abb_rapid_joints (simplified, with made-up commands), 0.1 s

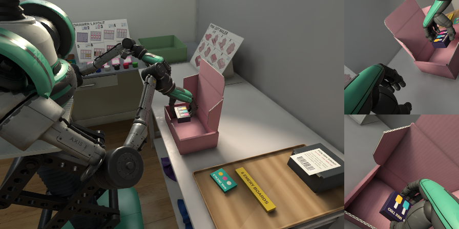R joints 42 16 -55 108 8 -94 57, 476 10 880, 0 0 -100, 100 0 0, 47, tips 15 14 125, 21 77 125, 4 76 125, -13 74 121, -27 74 109. L joints -3 32 14 126 59 -68 -23, 450 253 921, 24 -16 -96, -80 53 -29, 34, tips 15 -22 124, 21 -71 125, 4 -72 125, -12 -72 122, -28 -74 110. Torso joints 270. Base. Camera 274 -613 1346, 20 78 -59, 96 -27 -3
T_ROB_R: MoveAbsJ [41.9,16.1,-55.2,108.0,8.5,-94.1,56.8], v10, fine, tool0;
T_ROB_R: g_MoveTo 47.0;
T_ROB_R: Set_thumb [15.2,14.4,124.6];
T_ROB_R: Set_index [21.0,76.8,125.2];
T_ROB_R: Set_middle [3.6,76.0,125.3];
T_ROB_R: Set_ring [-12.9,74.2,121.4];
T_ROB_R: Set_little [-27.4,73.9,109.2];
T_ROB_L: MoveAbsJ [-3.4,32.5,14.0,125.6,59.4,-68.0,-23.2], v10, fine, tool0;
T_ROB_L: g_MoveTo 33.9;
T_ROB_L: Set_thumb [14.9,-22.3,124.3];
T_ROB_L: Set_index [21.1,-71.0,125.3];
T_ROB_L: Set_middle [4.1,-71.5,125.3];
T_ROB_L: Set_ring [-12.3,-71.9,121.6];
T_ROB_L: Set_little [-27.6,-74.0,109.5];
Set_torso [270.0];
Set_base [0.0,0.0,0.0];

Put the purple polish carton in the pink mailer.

T_ROB_R: MoveAbsJ [43.9,9.6,-57.2,97.0,6.1,-89.1,57.5], v500, fine, tool0;
T_ROB_R: g_MoveTo 32.1;
T_ROB_R: Set_thumb [14.8,26.3,123.4];
T_ROB_R: Set_index [21.0,70.6,124.3];
T_ROB_R: Set_middle [3.7,73.1,124.7];
T_ROB_R: Set_ring [-12.7,72.2,121.3];
T_ROB_R: Set_little [-27.5,73.7,109.2];
T_ROB_L: g_MoveTo 33.8;
T_ROB_L: Set_thumb [15.1,-22.5,124.0];
T_ROB_L: Set_index [21.1,-71.2,125.3];
T_ROB_L: Set_middle [4.1,-71.6,125.3];
T_ROB_L: Set_ring [-12.7,-72.7,121.6];
T_ROB_L: Set_little [-27.6,-74.6,109.5];
Set_base [0.1,0.0,0.0];
